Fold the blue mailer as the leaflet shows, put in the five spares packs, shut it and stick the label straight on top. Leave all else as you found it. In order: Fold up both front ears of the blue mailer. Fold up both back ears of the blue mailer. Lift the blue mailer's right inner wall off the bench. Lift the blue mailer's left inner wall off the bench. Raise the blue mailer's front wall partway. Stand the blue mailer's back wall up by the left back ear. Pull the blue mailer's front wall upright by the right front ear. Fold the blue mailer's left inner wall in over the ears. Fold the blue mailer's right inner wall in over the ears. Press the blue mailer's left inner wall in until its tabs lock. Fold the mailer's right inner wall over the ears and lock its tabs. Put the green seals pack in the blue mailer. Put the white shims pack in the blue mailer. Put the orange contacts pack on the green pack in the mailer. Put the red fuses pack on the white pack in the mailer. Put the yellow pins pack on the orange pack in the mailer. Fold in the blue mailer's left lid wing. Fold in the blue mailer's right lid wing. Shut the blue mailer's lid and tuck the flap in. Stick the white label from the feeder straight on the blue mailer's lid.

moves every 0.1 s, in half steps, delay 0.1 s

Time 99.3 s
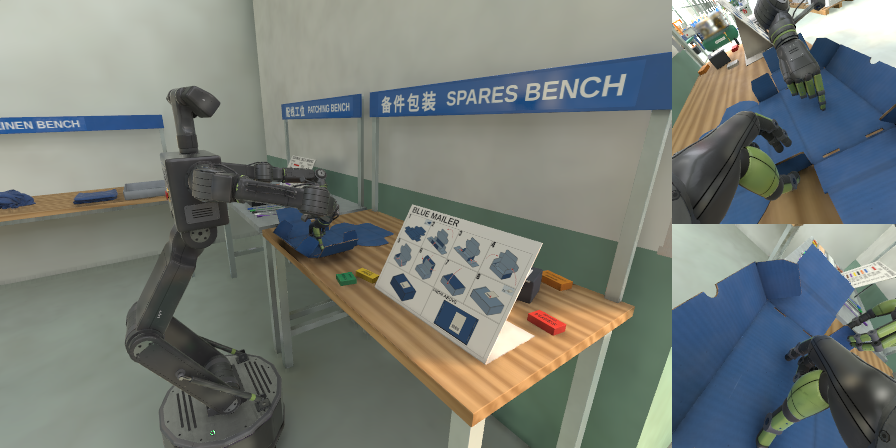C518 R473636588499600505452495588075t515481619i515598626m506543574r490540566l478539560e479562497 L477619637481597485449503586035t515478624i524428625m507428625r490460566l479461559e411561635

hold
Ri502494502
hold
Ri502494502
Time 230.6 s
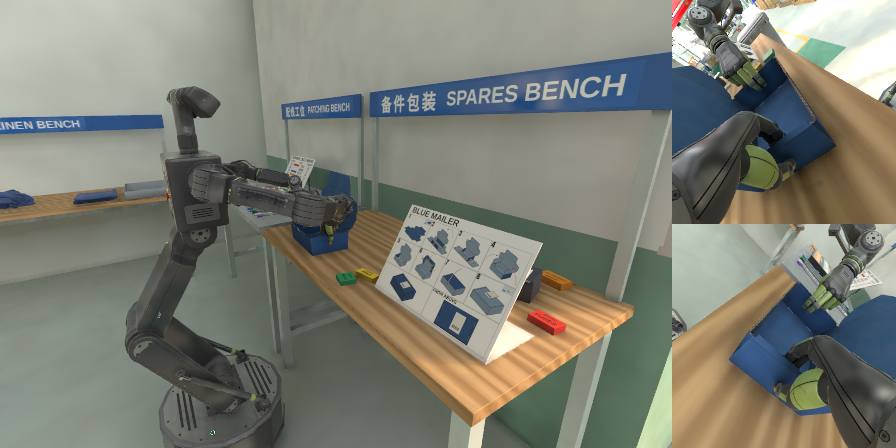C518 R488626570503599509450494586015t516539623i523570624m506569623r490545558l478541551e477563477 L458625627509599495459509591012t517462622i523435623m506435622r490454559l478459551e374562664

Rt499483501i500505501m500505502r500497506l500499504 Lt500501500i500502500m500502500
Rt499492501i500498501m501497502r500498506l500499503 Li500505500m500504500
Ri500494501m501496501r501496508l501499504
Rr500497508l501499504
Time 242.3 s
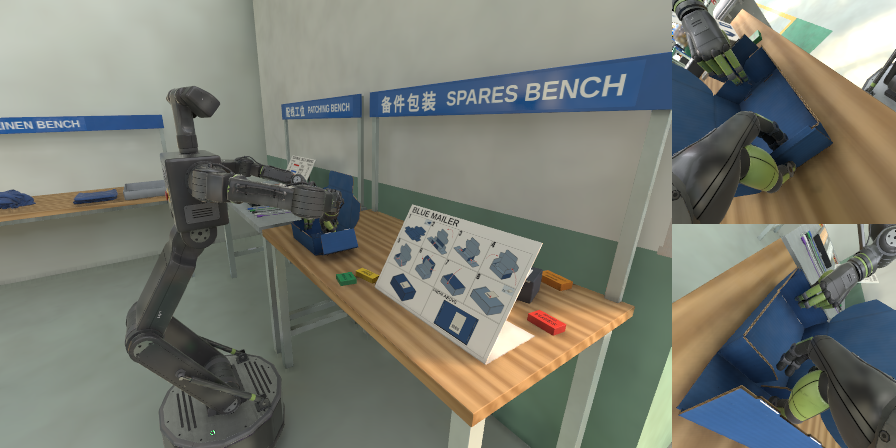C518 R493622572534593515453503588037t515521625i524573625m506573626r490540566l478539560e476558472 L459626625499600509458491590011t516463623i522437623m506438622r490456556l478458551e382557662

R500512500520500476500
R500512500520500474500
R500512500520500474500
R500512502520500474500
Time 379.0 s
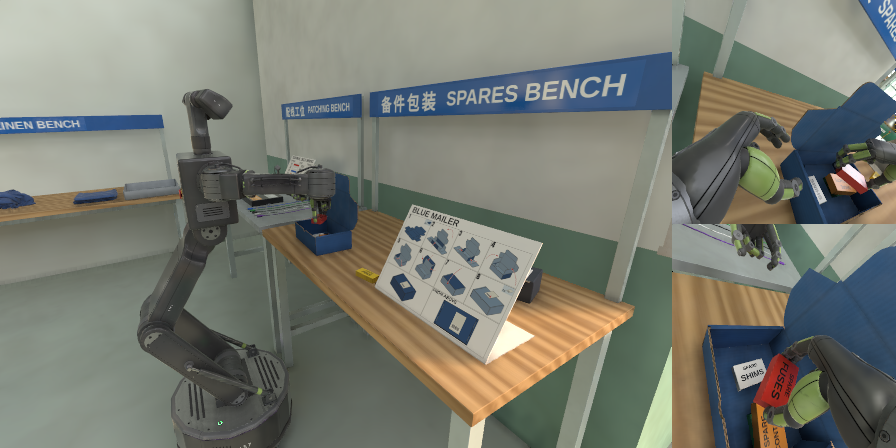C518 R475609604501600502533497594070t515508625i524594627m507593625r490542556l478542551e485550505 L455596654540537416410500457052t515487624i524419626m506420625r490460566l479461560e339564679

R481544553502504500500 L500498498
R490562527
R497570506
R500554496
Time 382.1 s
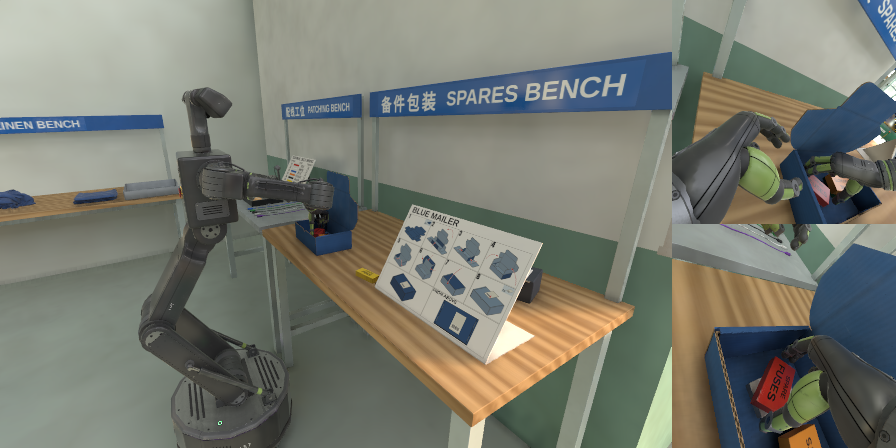C518 R473623611501600503535497594088t515496625i524598626m507599626r490540565l478540558e484559513 L455596654540537416410500457052t515487624i524419626m506420625r490460566l479461560e340564679

R498414498
R496434498l500499501
R498462498
R500484498
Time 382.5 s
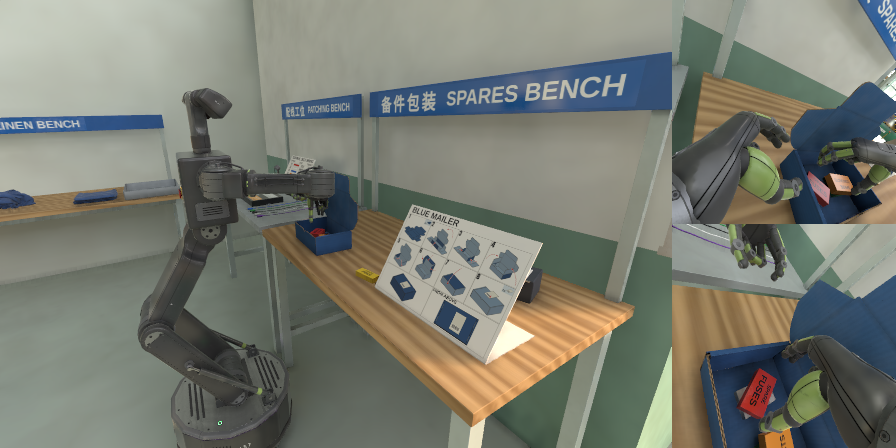C518 R473608611501600503535496594088t515496625i524598626m507599626r490540566l479539559e485550513 L455596654540537416410500457052t515487624i524419626m506420625r490460566l479461560e340564679

hold
hold
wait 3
R498500496
hold
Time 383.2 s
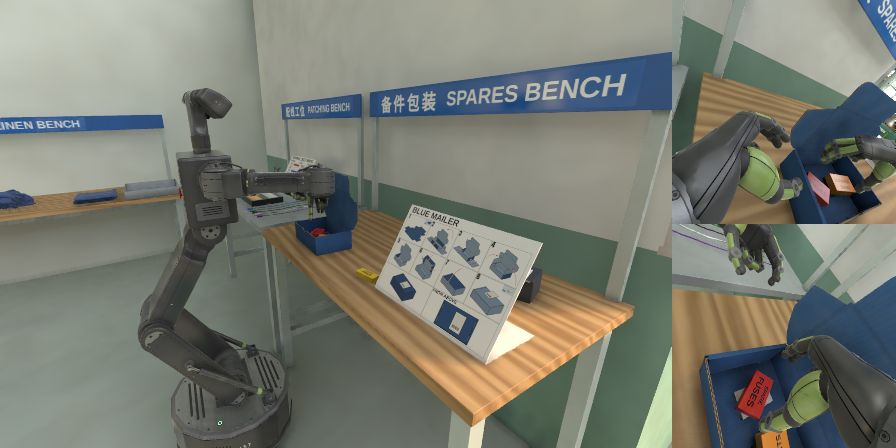C518 R473607611501600503535497594088t515496625i524598626m507599626r490540566l478539560e485550513 L455596654540537416410500457052t515487624i524419626m506420625r490460566l479461560e340564679

hold
R501498490m500499500
R512496453500504500500t500511500i500489500m500489500
R525492414500510500500
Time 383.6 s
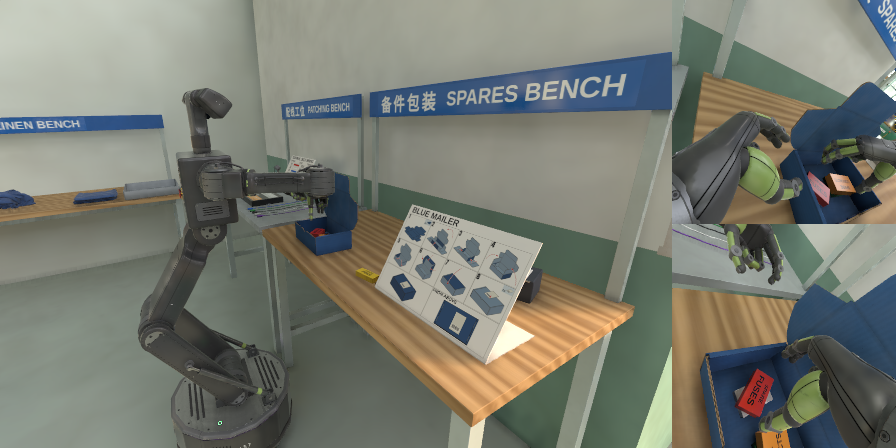C518 R474607608501600503536497593083t516498625i524596626m507596626r490540566l478539560e485550509 L455596654540537416410500457052t515487624i524419626m506420625r490460566l479461560e340564679

R535492393502512500500i500490500m500489500e497492395
R535492391500512500500t499501500i500500499m500498500e491486393
R533492392500512500500t500513500i500494500m500492499r500500498l501501498
R533494394500512500500t500502500i500499500m500498500r500500499l501500500
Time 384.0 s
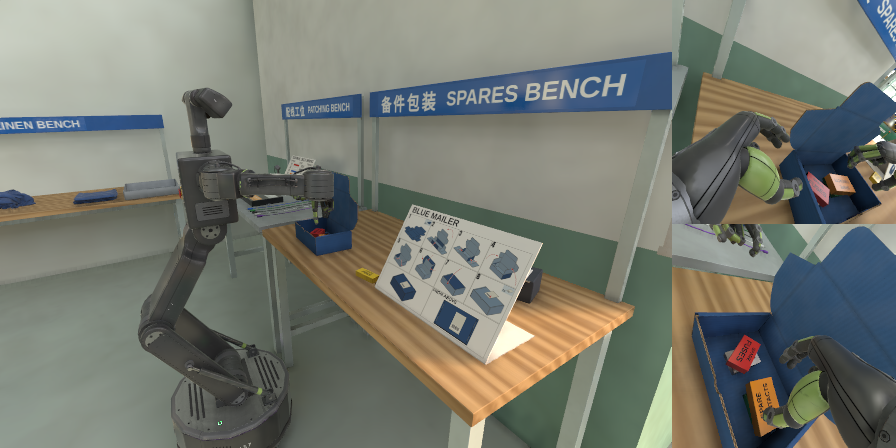C518 R482606585501600504545496589063t515508625i524587625m507586625r490540566l479539559e483549485 L455596654540537416410500457052t515487624i524419626m506420625r490460566l479461560e340565679

R535492395500512500500t501512499i500493500m500493499r500500498l500500499
R537496395498512500500t500495499i500501500m500502500r500500501l500500501e458492402
R541500397498514500500l500500501e454492408
R549504400500518500500e451496418
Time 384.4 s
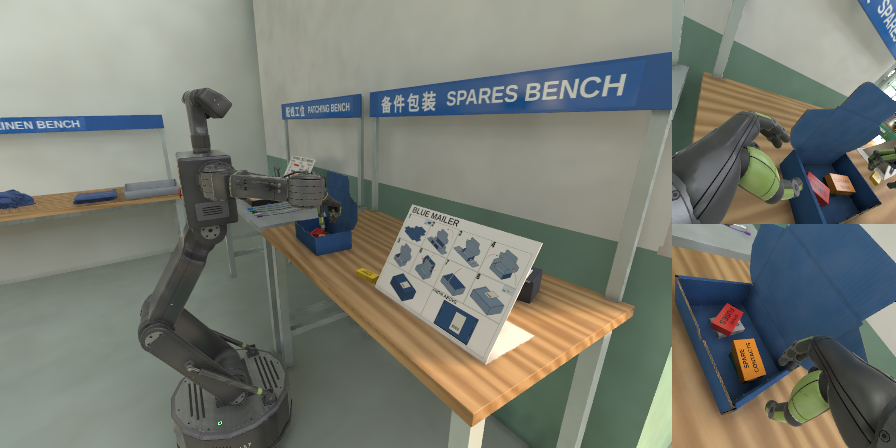C518 R490605562502600503553496585058t515511624i524584626m507584625r490540566l479539559e474547464 L455596654540537416410500457052t515487624i524419626m506420625r490460566l479461560e340564678

R551508400500520502500e448500425
R551506400500518500500
R550508402498518500500
R552512404498518500500
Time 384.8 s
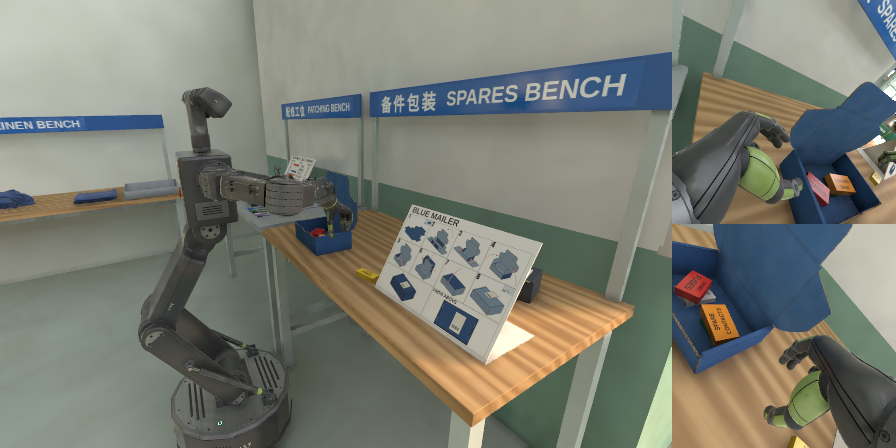C518 R500607544502600503563496578062t515508624i524585626m507585625r490540566l479539560e465548451 L455596654540537416410500457052t515487624i524419626m506420625r490460566l479461560e340564679

R558518409500516500500
R562524413500514500500
R563528415500514500500
R563528419500512500500
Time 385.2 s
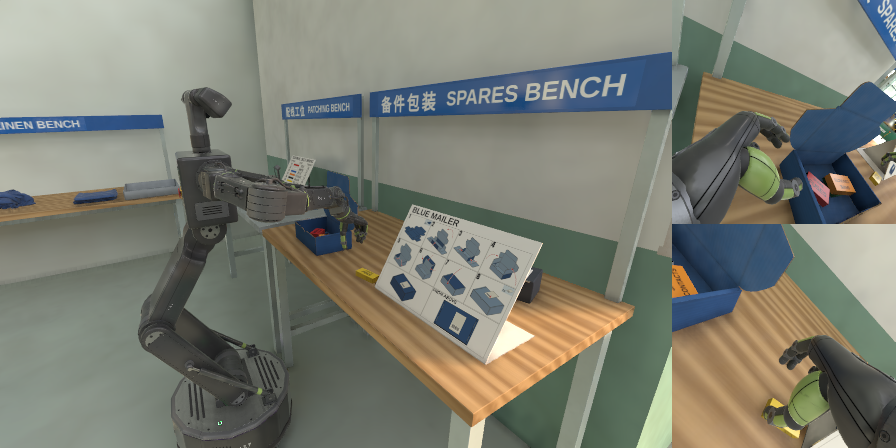C518 R512612524502600502572497570062t515508624i524585626m507585625r490540566l479539560e455549443 L455596654540537416410500457052t515487624i524419626m506420625r490460566l479461560e340564679

R552524432500510500500
R536516449500508498500
R518506473
hold
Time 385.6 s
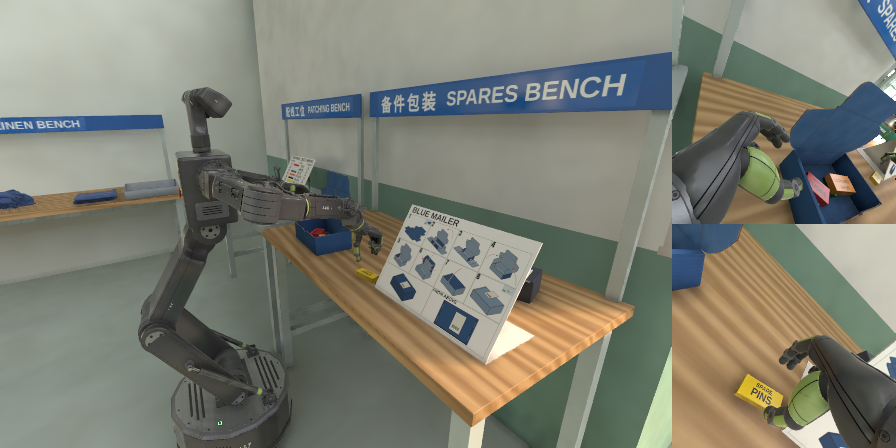C518 R523617511503600502576496564062t515508624i524585626m507585625r490540566l479539560e453549440 L455596654540537416410500457052t515487624i524419626m506420625r490460566l479461560e340564679

hold
hold
hold
hold
R498498502
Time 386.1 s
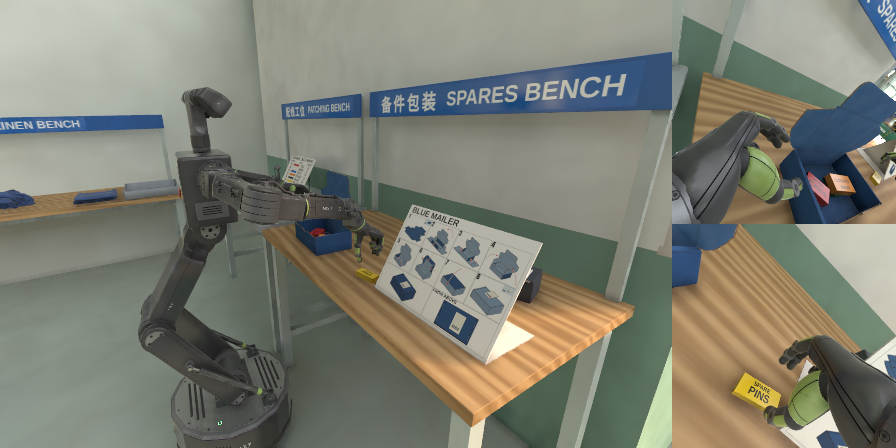C518 R523617511503600502576496564062t515508624i524585626m507585625r490540566l479539560e453549441 L455596654540537416410500457052t515487624i524419626m506420625r490460566l479461560e340564679

hold
hold
hold
R492532503
R486562505
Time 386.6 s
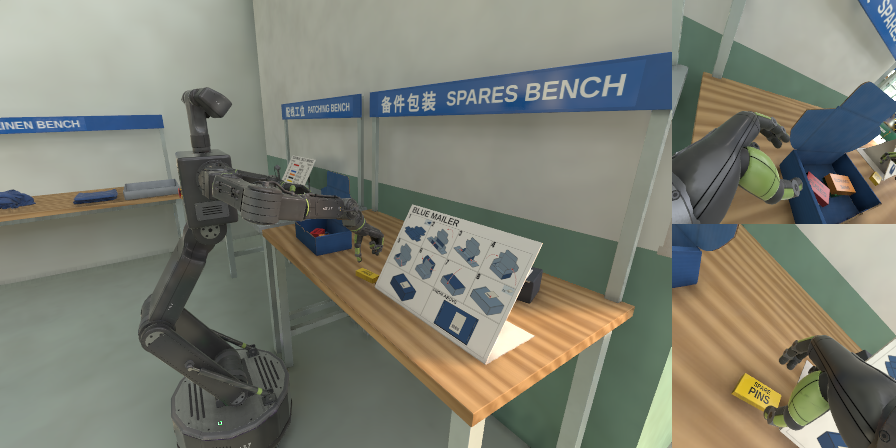C518 R523617511503600502576496564062t515508624i524585626m507585625r490540566l479539560e453550441 L455596654540537416410500457052t515487624i524419626m506420625r490460566l479461560e340564679

R488566503
R496550500
R498540500e515502511
R498532500
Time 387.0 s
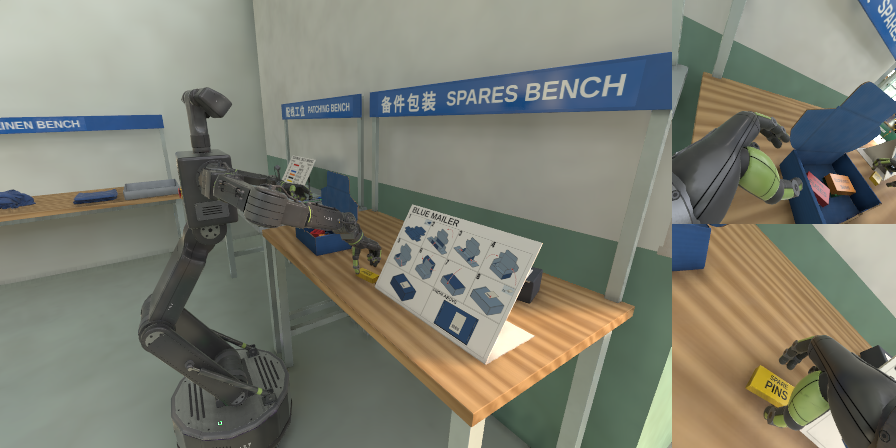C518 R521629512503600502576496565062t515508624i524585626m507585625r490540566l479539560e455552442 L455596654540537416410500457052t515487624i524419626m506420625r490460566l479461560e340564679

R498516500
hold
R498498500
hold
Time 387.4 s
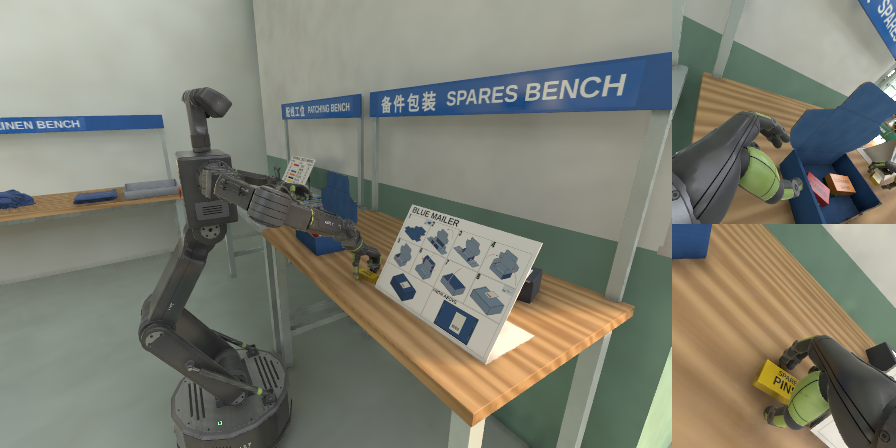C518 R521634512503600502576496565062t515508624i524585626m507585625r490540566l479539560e457552444 L455596654540537416410500457052t515487624i524419626m506420625r490460566l479461560e340564679

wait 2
Rt500506500i500496500m500495500
hold
Rt500506500i500496500m500495500
Rt500505500i500495500m500495500
Ri500495500m500495500
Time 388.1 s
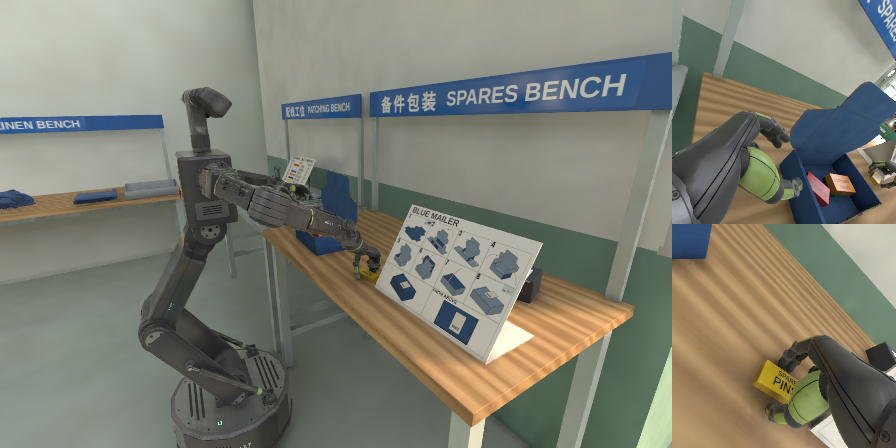C518 R521634512503600502576496565051t515514624i524581626m507580625r490540566l479539560e457552444 L455596654540537416410500457052t515487624i524419626m506420625r490460566l479461560e340564679

Rt500504500i500495500m500495500
Rt500504500i500495500m500495500
Ri500494500m500495500
Rt500504500i500494500m500495500
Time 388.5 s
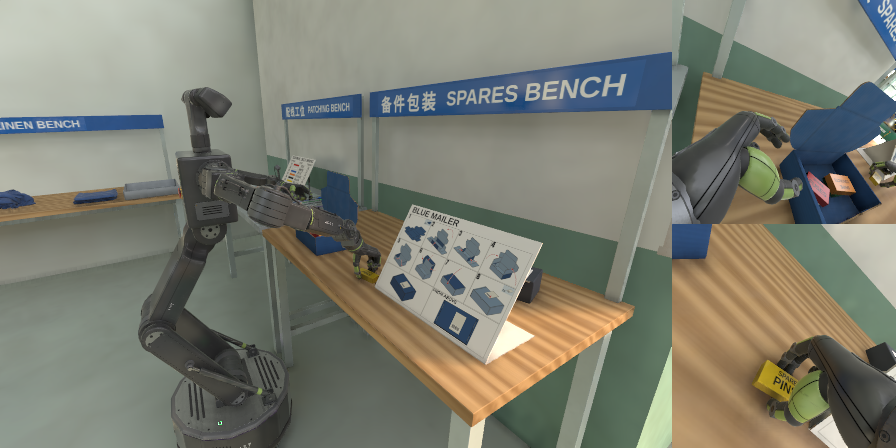C518 R521634512503600502576496565041t515518624i523575626m507574625r490540566l479539560e457552444 L455596654540537416410500457052t515487624i524419626m506420625r490460566l479461560e340564679

Ri500494500m500498500
Rt499504500i500494500m500501500
Rt499500500i500499500m500499500
Rt500506499i500496499m500496499r500500499l500500499
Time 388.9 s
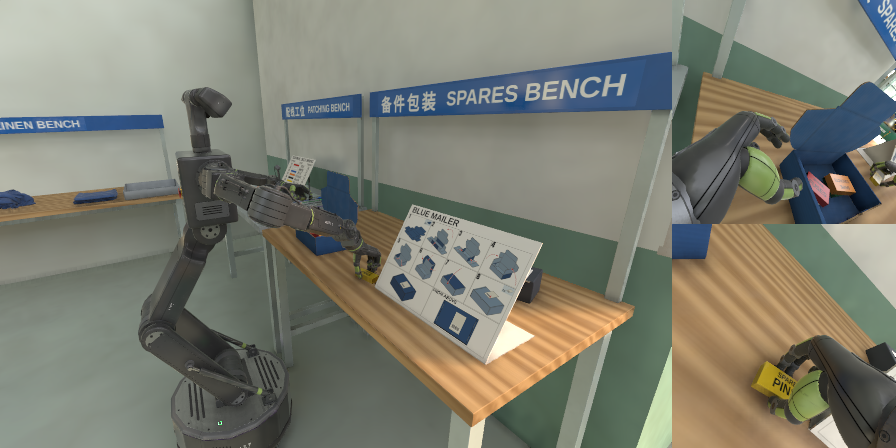C518 R521634512503600502576496565034t515521624i524569626m507571625r490540566l479539560e457552444 L455596654540537416410500457052t515487624i524419626m506420625r490460566l479461560e340564679

Rt501513497i499493498m499493498r500500497l500500497
Rt502517496i499491497m499492497l501500497
Rr500500497
Rt502517496i499491498m500492498r500500497l501501498
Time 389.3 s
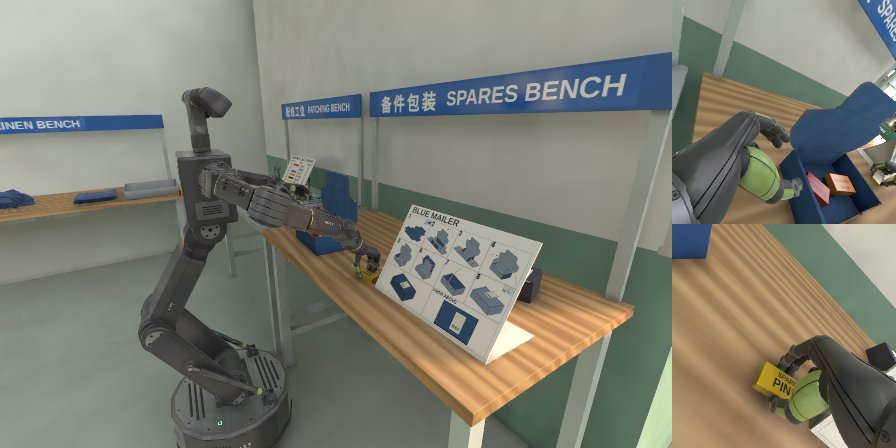C518 R521634512503600502576496565031t515522624i524568625m506569625r490540563l479539557e457552444 L455596654540537416410500457052t515487624i524419626m506420625r490460566l479461560e340564679

Rl501501498
Rr500500497l500500498
Rr500500497l500500498
hold
R498482500r500501497l500501498
R498454500
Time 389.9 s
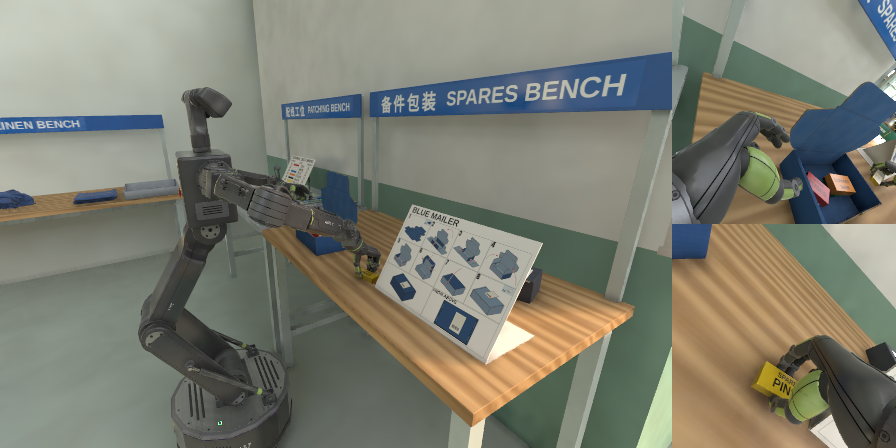C518 R521634512503600502576496565031t515522624i524568625m506569625r490540559l479540553e456552444 L455596654540537416410500457052t515487624i524419626m506420625r490460566l479461560e340564678

R487432509500502500500
R468422527500504500500t501517496r500501499l500501499
R452422546500506500500
R445426556500508500500
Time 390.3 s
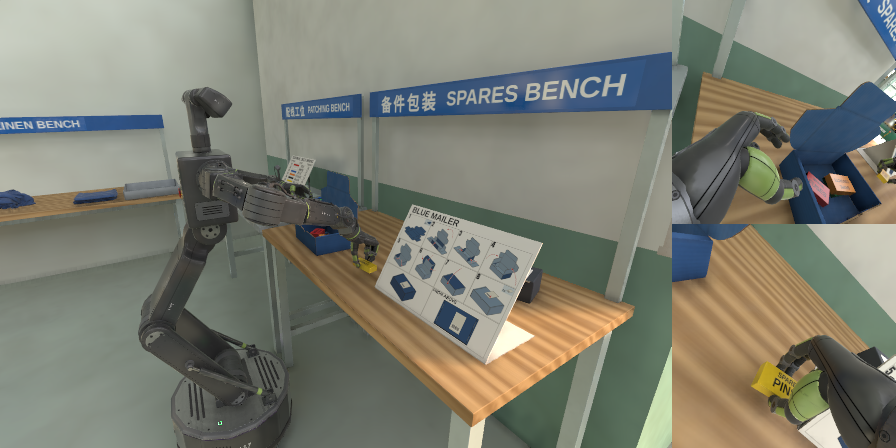C518 R517620516503600502578496563031t515522624i524568625m506569625r490541557l478541552e453549441 L455596654540537416410500457052t515487624i524419626m506420625r490460566l479461560e340564678

R446440570500508500500r499501499
R452464588500510500500
R457480601500512500500
R459486603500514502500e574498575
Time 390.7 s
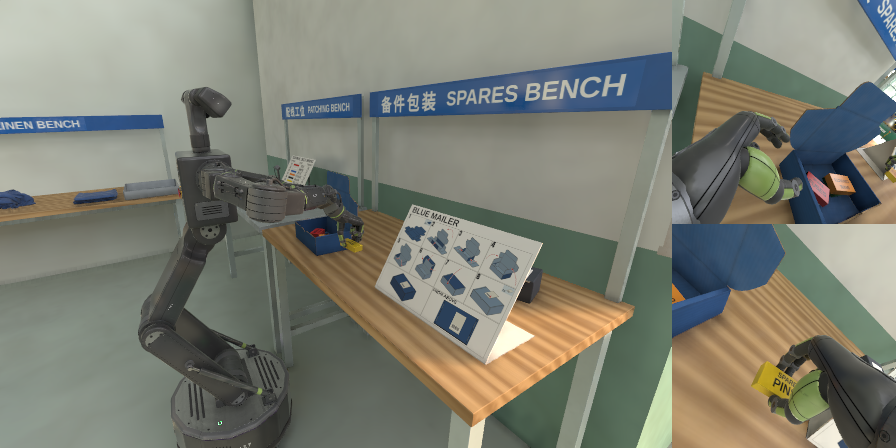C518 R507610530503600502581496558031t515522624i524568625m506569625r490542556l478542551e457549444 L455596654540537416410500457052t515487624i524419626m506420625r490460566l479461560e340564679

R459484603500514502500e575496589
R457484603500512500500e570500596
R455488601500512500500e563504604
R455494601500512500500e558504615
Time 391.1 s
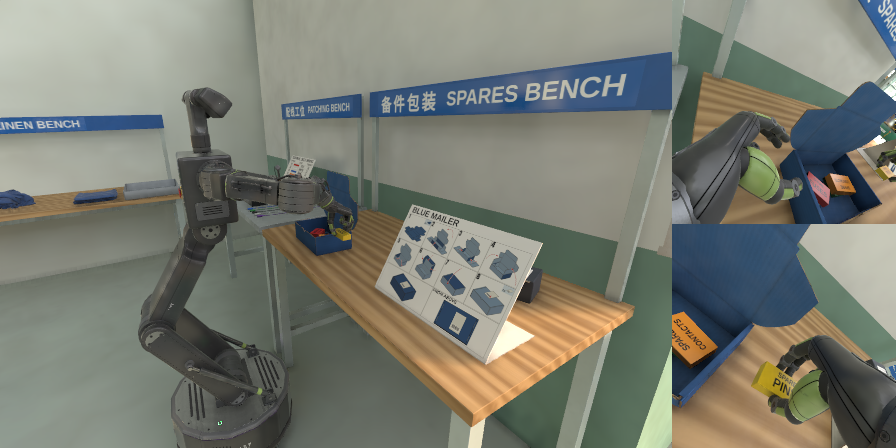C518 R498607555503600501587497549031t515522624i524568625m506569625r490542556l478542551e476549468 L455596654540537416410500457052t515487624i524419626m506420625r490460566l479461560e340564678

R457502601502512500500e546508624
R457508599500512500500e535516629
R459506599502512500500e523512628
R458518593500510500500e512520623
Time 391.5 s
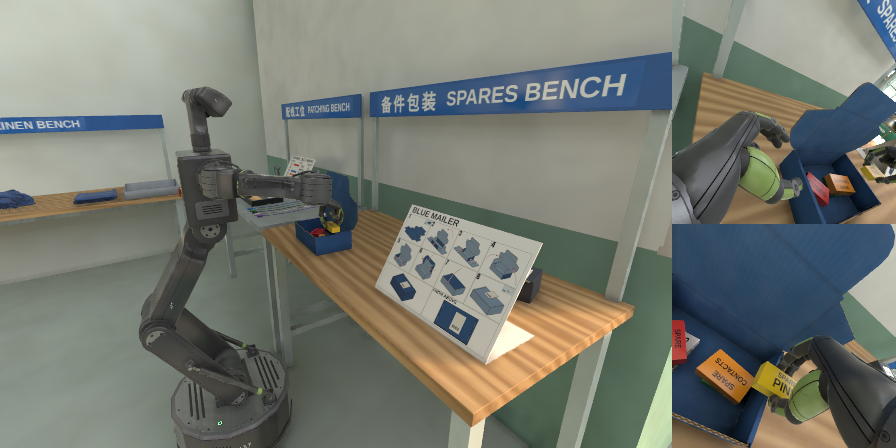C518 R489608577503600501591496541031t515522624i524568625m506569625r490542556l478542551e484552495 L455596654540537416410500457052t515487624i524419626m506420625r490460566l479461560e340564678

R468506570500506500500e504508589
R484502529500504500500
hold
R501494494
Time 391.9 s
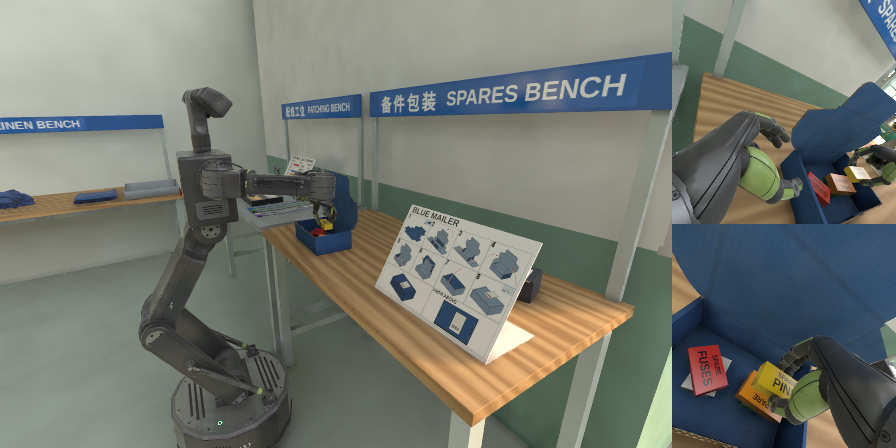C518 R484610589503600501593497536031t515522624i524568625m506569625r490542556l478542551e485553507 L455596654540537416410500457052t515487624i524419626m506420625r490460566l479461560e340564679

hold
hold
hold
R500498498
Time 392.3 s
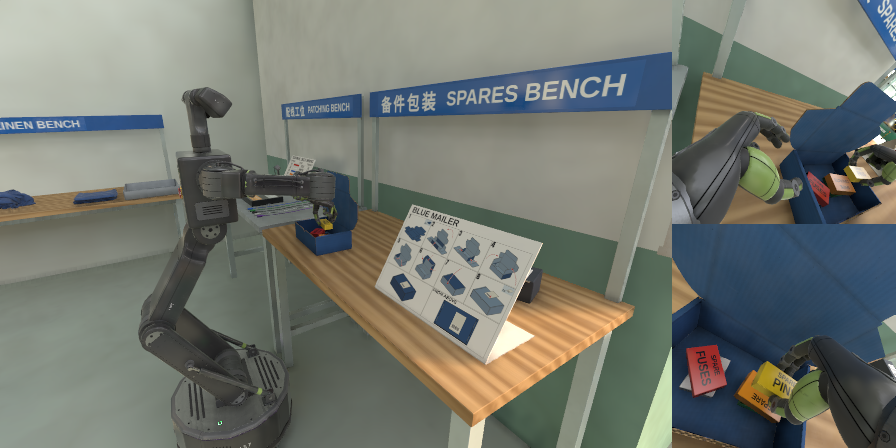C518 R484610589503600501593496536031t515522624i524568625m506569625r490542556l478542551e485553507 L455596654540537416410500457052t515487624i524419626m506420625r490460566l479461560e340564679

hold
hold
R500498496
hold
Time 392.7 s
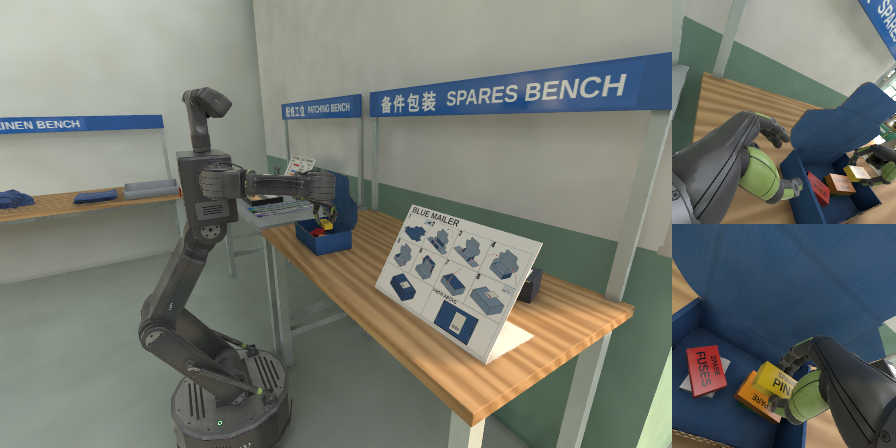C518 R484610589503600501593496537031t515522624i524568625m506569625r490542556l478542551e485553507 L455596654540537416410500457052t515487624i524419626m506420625r490460566l479461560e340564679

R498502496
R498528498
R500552498
R500548498
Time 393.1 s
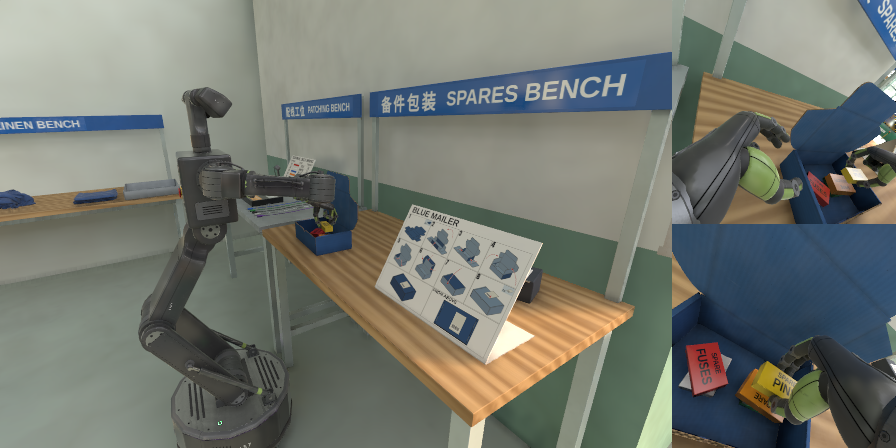C518 R484616589503600501593497536031t515522624i524568625m506569625r490542556l478542551e484557507 L455596654540537416410500457052t515487624i524419626m506420625r490460566l479461560e340564679

R498528498
R498518498
R498518498
R498510498
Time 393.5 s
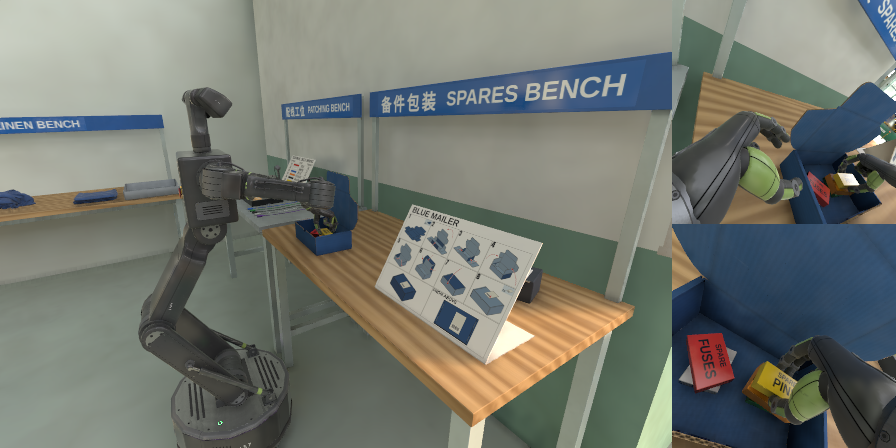C518 R484622589503600501593497537031t515522624i524568625m506569625r490542556l478542551e484560507 L455596654540537416410500457052t515487624i524419626m506420625r490460566l479461560e340564679

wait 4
R498498496
hold
hold
hold
R500500496t501509499i499495499m500496499
Rt500499500i500499500m500499500
Rt500498500i500502500m500502500
Rt500496500i500504500m500505500
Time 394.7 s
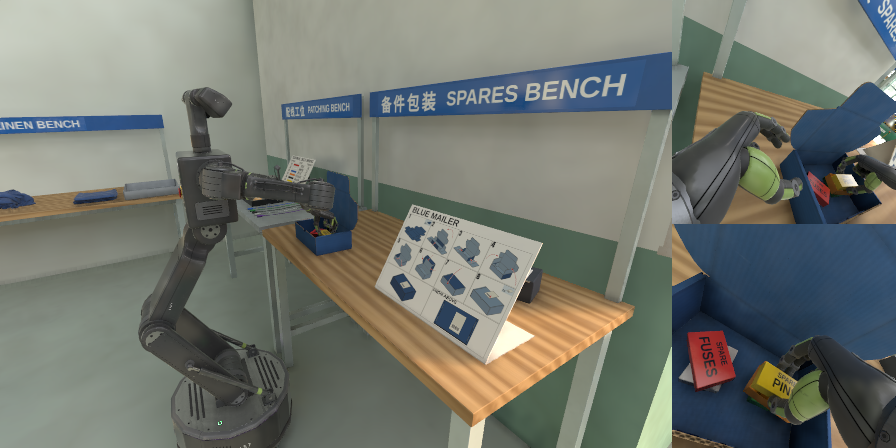C518 R484622589504600501593496537033t515521624i524569626m506569625r490542556l478542551e484561507 L455596654540537416410500457052t515487624i524419626m506420625r490460566l479461560e340564679

Rt500493500i500510500m500510500r500499502l500499502
Rr501497503l500499504
Rt500497500i500505500m500505500r500499506l500499503
Rm500501500l501498503
